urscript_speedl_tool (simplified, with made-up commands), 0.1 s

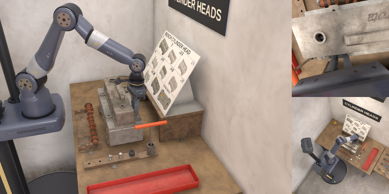R -61 664 1071, -9 100 -3, -41 -1 91, 18. Base. Camera 793, -1 49 87, 100 1 0

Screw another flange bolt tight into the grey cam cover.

speedl(in_tool([0.023, -0.019, -0.182, 0.01, -0.07, -0.25]), a=5)
rq_move(212)
set_base([0.000, 0.000, 0.00])
